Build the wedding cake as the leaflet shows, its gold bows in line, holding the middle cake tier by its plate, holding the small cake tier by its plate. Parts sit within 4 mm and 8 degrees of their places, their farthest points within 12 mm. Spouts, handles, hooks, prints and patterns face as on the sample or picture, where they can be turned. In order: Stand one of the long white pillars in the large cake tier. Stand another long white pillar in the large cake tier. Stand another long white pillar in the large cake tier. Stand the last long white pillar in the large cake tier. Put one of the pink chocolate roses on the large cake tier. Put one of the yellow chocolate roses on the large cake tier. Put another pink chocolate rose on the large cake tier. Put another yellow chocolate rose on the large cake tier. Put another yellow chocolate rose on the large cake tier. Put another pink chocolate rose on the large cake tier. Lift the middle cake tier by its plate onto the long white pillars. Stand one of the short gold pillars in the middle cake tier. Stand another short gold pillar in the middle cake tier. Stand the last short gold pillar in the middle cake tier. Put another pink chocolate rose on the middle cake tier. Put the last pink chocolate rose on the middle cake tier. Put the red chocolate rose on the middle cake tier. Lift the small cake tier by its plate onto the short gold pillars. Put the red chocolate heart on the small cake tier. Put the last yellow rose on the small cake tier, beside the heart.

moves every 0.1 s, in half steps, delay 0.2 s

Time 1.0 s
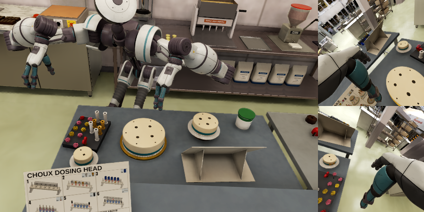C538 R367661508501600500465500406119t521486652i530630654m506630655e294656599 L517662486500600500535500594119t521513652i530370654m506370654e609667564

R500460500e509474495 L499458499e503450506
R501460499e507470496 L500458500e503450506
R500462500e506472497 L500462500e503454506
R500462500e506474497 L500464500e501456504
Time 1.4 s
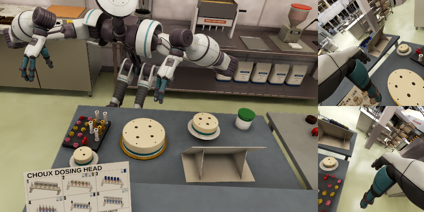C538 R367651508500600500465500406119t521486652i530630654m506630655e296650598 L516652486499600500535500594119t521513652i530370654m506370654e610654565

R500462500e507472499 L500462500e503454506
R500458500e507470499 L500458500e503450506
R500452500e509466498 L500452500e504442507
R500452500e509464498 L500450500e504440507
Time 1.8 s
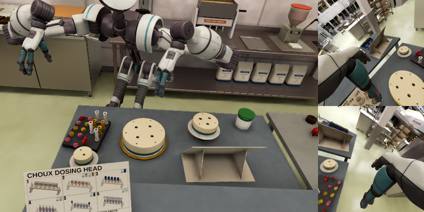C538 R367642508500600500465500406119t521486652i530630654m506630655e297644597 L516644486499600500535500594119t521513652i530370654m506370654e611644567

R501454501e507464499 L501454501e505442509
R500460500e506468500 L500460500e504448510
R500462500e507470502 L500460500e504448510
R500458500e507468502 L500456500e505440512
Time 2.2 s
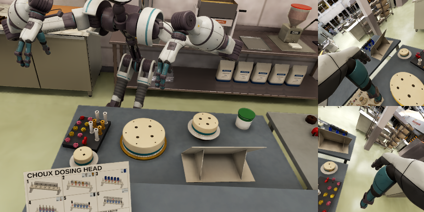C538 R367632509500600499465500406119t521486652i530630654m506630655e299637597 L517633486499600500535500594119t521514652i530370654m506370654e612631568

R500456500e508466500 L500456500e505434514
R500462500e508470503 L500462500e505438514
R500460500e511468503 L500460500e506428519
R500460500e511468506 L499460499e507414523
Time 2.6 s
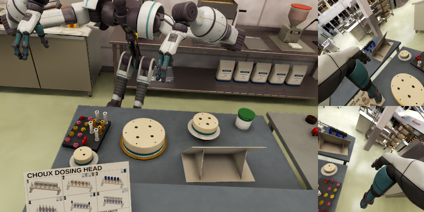C538 R367623508500600500465500406119t521486652i530630654m506630655e301630597 L516624486499600500535500594119t521513652i530370654m506370654e613617571

R500468500e511472509 L499468499e507410526
R499482499e511482509 L501478499e506422524
R499492499501500499500e510498502 L500490497e503446516
R500504497e509512495 L497500497500500500500e501478504
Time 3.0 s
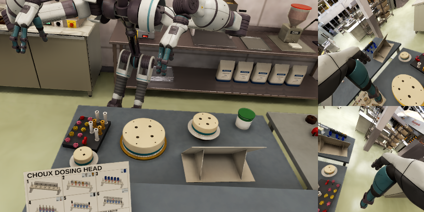C538 R367616508500600500465500406119t521486652i530630654m506630655e303623598 L516617486500600500535500594119t521514652i530370654m506370654e614598576

Re506512495
L500498497
hold
hold
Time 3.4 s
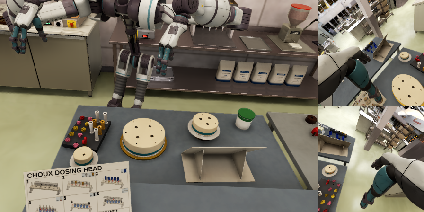C538 R367617508501600501465501406119t521486652i530630654m506630655e305624598 L516617486500600500535500594119t521514652i530370654m506370654e615591578

L484512509500510500500t500498501i500502501m500502500
L467534517500520500500t500495501i500506501m500506500
L451554523500528500500t500492501i500508501m500509500
L441564527500536500500t500490501i500509500m500510500
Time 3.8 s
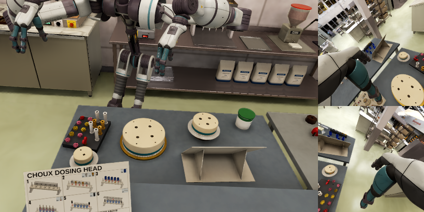C538 R367616508501600500465501406119t521486652i530630654m506630655e305624598 L514619487500600500540500592119t521512652i530372654m506371654e615592578

L436568531500538500500t500490500i500509500m500511500
L435570532500538500500t500489500i500510500m500511500
L435570532500540500500t500489500i500510500m500511500
L433570531500540503500t500489500i500511500m500510500
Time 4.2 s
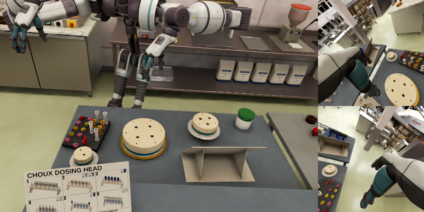C538 R367616508501600500465501406119t521486652i530630654m506630655e305624598 L502633493500600500562499579095t522500653i530385655m506384654e614590576

L435572529500538503500t500489500i500511500m500510500
L435572529501538501500t500490500i500511500m500511500
L433572531501540501500t500491500i500510500m500511500
L433572531500540503500t500491500i500510500m500511500
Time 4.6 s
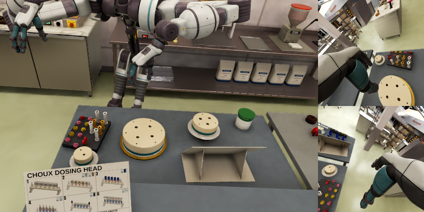C538 R367616508501600500465501406119t521486652i530630654m506630655e305624598 L488648500501600500582499558067t522486653i530399655m506398654e609577571

L433572531500540503500t500491500i500511500m500511500
L433570531501540501500t500491500i500507500m500511500
L435572532501538501500t500490500i500506500m500505500
L435572529500538503500t500497500i500504500m500503500
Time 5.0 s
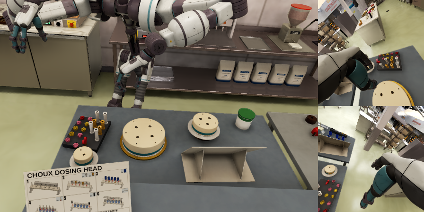C538 R367616508501600500465501406119t521486652i530630654m506630655e305624598 L474664507501600500595499532042t522475653i530412655m506412655e597568557

L435572529500540503500t500496500
L435572532501540501500t500494498i500505498m500504499
L435572532501540501500t500499500i500501500m500501500
L433572531500538503500t499500500
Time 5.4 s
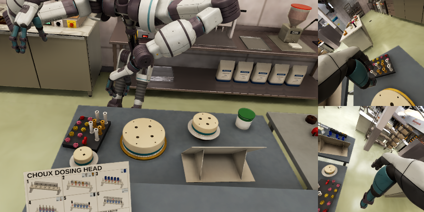C538 R367616508500600500465501406119t521486652i530630654m506630655e305624598 L461679513501600501600499503030t522468653i530417655m506417655e583568541

L433572531500538503500t500501501
L432572532501540501500
L435572532501540501500
L435572532501538501500
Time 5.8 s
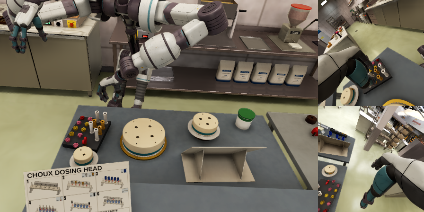C538 R367616508500600500465501406119t521486652i530630654m506630655e305624598 L447694520501600501597500475028t521466653i530418655m506418654e567578525

L435570532499538501500
L436568531499538501500
L446558527501532501500
L461546519501524501500
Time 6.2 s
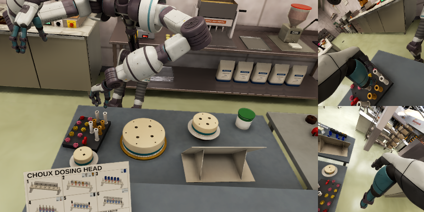C538 R367616508500600500465501406119t521486652i530630654m506630655e305624598 L433710526501600501585500448028t522466654i530418655m506418654e549592513

L480524510499514501500
L493506504499504501500
hold
hold
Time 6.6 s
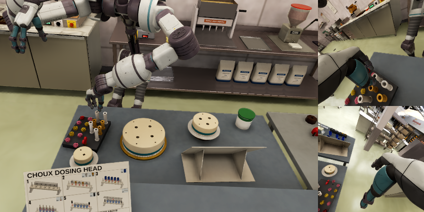C538 R367616508501600500465501406119t521486652i530630654m506630655e305624598 L426718530500600501576500435028t522466654i530418655m506418654e537602508

L501522501
L501542501
L500548500
L499536499e482512495
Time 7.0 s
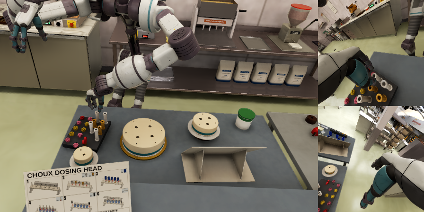C538 R367616508501600500465500406119t521486652i530630654m506630655e305624598 L426720530500600501577500436028t522466654i530418655m506418654e536603508

L500522500
hold
hold
hold
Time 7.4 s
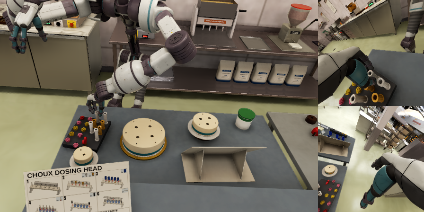C538 R367616508501600500465501406119t521486652i530630654m506630655e305624598 L426727530500600501577501436028t522466654i530418655m506418654e534607507

Lt500497500i500503500m500502500
Lt500494500i500506500m500505500
Lt500494500i500506500m500505500
Lt500495500i500506500m500505500
Lt500500499i500501500m500505500
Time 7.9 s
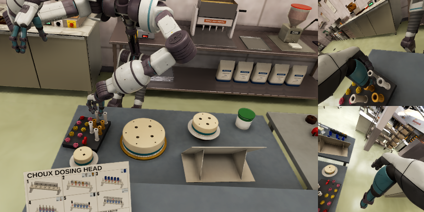C538 R367616508501600500465501406119t521486652i530630654m506630655e305624598 L426727530500600501577501436022t522463654i530421655m506420655e534607507

Li500501499m500505500
Lm500505500
Lt500493499i500506499m500500499
Lt501488497i500508498m500500498
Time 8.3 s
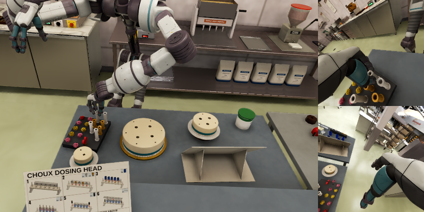C538 R367616508501600500465501406119t521486652i530630654m506630655e305624598 L426727530500600501577501436017t522462653i530423655m506426655e534607507

Lt500488498m500500499
L500496500i500508498m500503499
L500478500t501490498
L501454499
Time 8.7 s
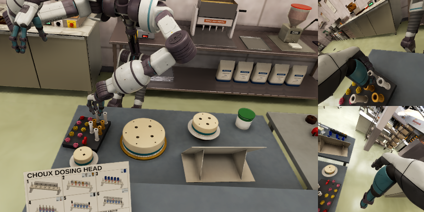C538 R367616508501600500465501406119t521486652i530630654m506630655e305624598 L426727530500600501577501436015t521460653i530425655m506426654e534607507

L506428495500490500500t502489497
L512412489500478500500
L526414472500474500500t502488497i499509497
L539428454500472500500t502487496m500504498
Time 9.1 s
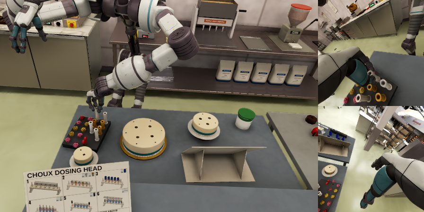C538 R367616508501600500465501406119t521486652i530630654m506630655e305624598 L426718529500600501579501438014t521460653i530425655m506426654e537600508

L554456438501472499500t503486496i499511496e568464530
L563478430501472499500
L573492434500472500500
L582500445500472500500t502486496m501503499
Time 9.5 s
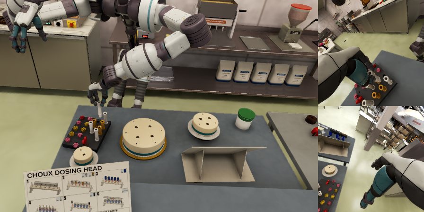C538 R367616508501600500465501406119t521486652i530630654m506630655e305624598 L432704522500600500588500453013t521460653i530425655m505426654e550588514

L590500459500472500500
L596500472499472499500
L598500487499472499500
L598500492499472499500
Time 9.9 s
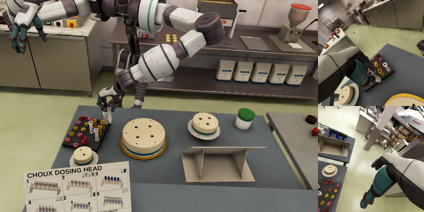C538 R367616508501600500465501406119t521486652i530630654m506630655e305624598 L451702508500600501597501475013t521460653i530425655m506426654e567588523

L599500499500472500500
L596500505501474499500
L582500507500478497500
L559500506500484497500
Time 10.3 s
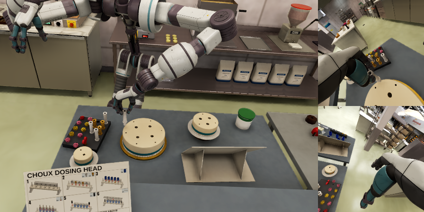C538 R367616508501600500465501406119t521486652i530630654m506630655e305624598 L472702507499600501600501496013t521460653i530425655m506426654e587588538

L530500503
L508500500500498500500
hold
hold
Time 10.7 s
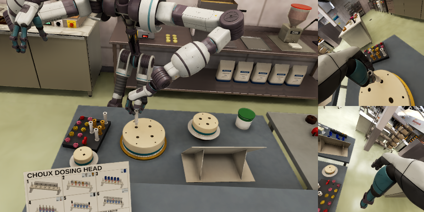C538 R367616508501600500465500406119t521486652i530630654m506630655e305624598 L485702508499600501600501508013t521460653i530425655m506426654e598591550

L499516501
L497530503
L499532501
L499524499
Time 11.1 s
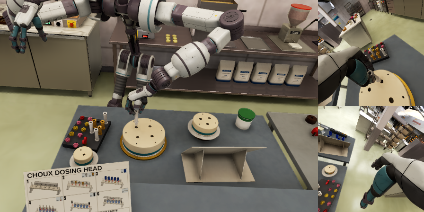C538 R367616508501600500465500406119t521486652i530630654m506630655e305624598 L485703508499600501600501509013t521460653i530425655m506426654e598591550

L500522500
L503520500
L503516500
L503512500
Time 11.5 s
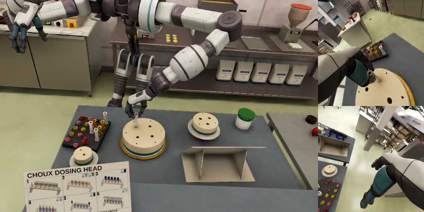C538 R367616508501600500465500406119t521486652i530630654m506630655e305624598 L485709508499600501600501509013t521460653i530425655m506426654e596592547

hold
hold
L501506499t502490497i499508497m500502499
L501504499t501496499i500503499m500501500
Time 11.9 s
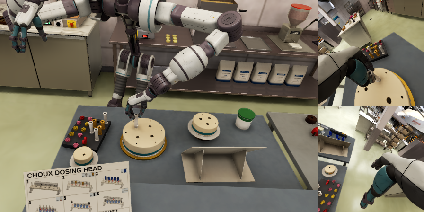C538 R367616508501600500465500406119t521486652i530630654m506630655e305624598 L485710508499600501600501509013t521460653i530426655m506426654e596592547

Lt500501500i500499500m500499500
hold
L501502499i500499500m500499500
L501494499t500501500m500499500
L500482500t500503500i500497500m500497500
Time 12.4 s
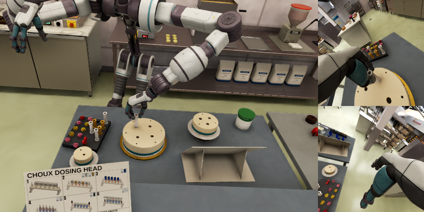C538 R367616508501600500465501406119t521486652i530630654m506630655e305624598 L485710508499600501600501508017t521462653i530424655m506425654e596592547

L501470501t500506500i500493500m500493500
L501466504i500494500
L500470508t500502500i500497500
L498482504
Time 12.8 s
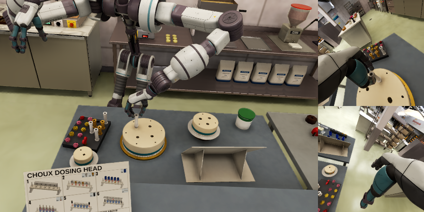C538 R367616508501600500465501406119t521486652i530630654m506630655e305624598 L485706508499600501600501509026t521466653i530419655m506420654e597592548

L500494500
hold
hold
Lt500497500i500503500m500501500
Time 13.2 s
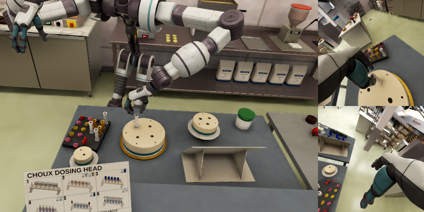C538 R367616508501600500465500406119t521486652i530630654m506630655e305624598 L485703509499600501600501508029t521467653i530417655m506418654e599591551

Lt500494500i500506500m500504500
Lt500494500i500506500
Lt500495500i500506500m500505500
Lt500495500i500506500m500505500
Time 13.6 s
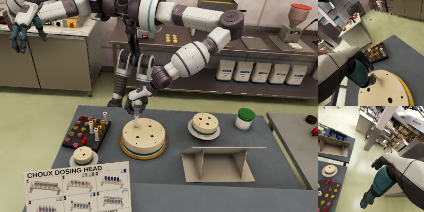C538 R367616508501600500465500406119t521486652i530630654m506630655e305624598 L485703509499600501600501508022t521463653i530421655m506420654e599591551

Lt500496500i500506500m500505500
Lt500495500i500506500m500505500
Lt500495500i500506500m500505500
Lt500495500i500506500m500505500
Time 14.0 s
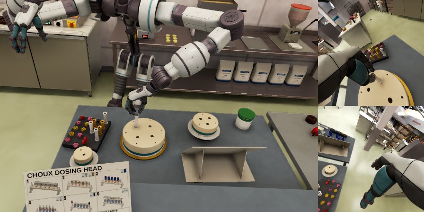C538 R367616508501600500465501406119t521486652i530630654m506630655e305624598 L485703509499600501600501508009t521457653i530429655m506426654e599591551

Lt500495500m500505500
L500502500t500495500i500503499m500505500
L500510500t500497499i500503499m500501500
L501520499t501485495i499510496m500504498
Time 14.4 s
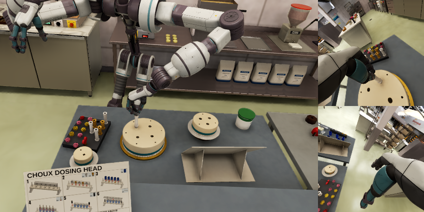C538 R367616508501600500465500406119t521486652i530630654m506630655e305624598 L485703509499600501600501508000t521451654i530435655m506432654e599591551

L503524497t501492497i499506498m500502499
L504524496t501497499i500504499m500500501
L506530497t502494498i500508498m500499501
L504534499t502493498m500499501
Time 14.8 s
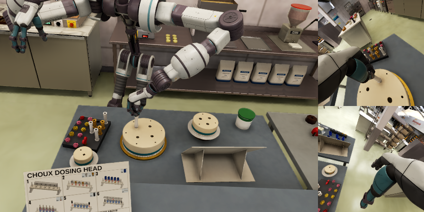C538 R367616508501600500465500406119t521486652i530630654m506630655e305624598 L485706509499600501600501508000t520448653i530435655m506436653e598592549

L503534497t502492497i499509497
L504536499t502491497m500499501
L504538499t502490497i499509497
L506534497t502488496i499509496m500499501
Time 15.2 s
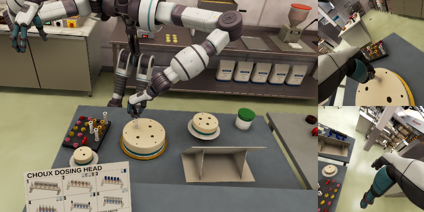C538 R367616509501600500465500406119t521486652i530630654m506630655e305624598 L486708508499600500600501508000t521449653i530437655m506437652e597592548

L504518499
L501504501503500500500t503487496i499510496m500499501
L499500501t503486496i499511496m500500501
Lt503485495
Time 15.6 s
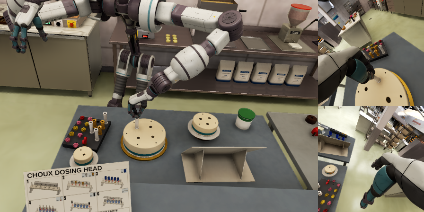C538 R367616508501600500465501406119t521486652i530630654m506630655e305624598 L486709508500600500600500509000t520449652i530437655m506438652e597592548

Lt503484495i500513495m500501500
Lt503484494
L500502503i499513495
L500492503t503492496i499505497m500496500
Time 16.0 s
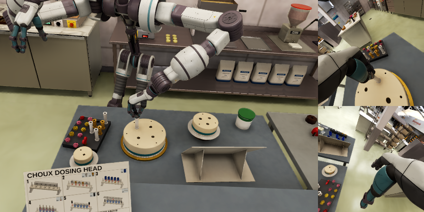C538 R367616508501600500465500406119t521486652i530630654m506630655e305624598 L486708508500600501600500509000t520448653i531437655m506438652e597592548

L497480503t502507499i499491500m500489501
L487468506500504500500t501517501i500482500m500487501
L471466513500510500500t501517502i500483501m500485502
L442482523500516500500i500488500
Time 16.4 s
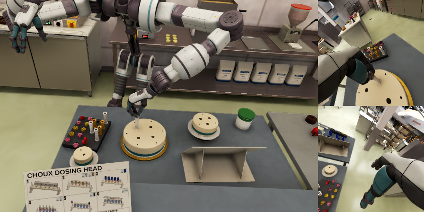C538 R367616508501600500465501406119t521486652i530630654m506630655e305624598 L486705509500600501600500508000t521451652i530433654m506430653e598592549

L416506533501520499500
L405524538501522499500m500498500
L403530536500524500500
L407534538501524501500
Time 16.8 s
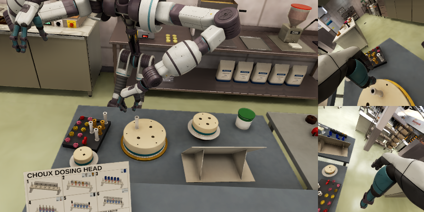C538 R367616508500600500465500406119t521486652i530630654m506630655e305624598 L472703515500600501600500496027t521466654i530418655m506418655e589587541

L409536539500522503500
L410538538500522503500e394512434
L413538535499522501500
L425534530500520500500
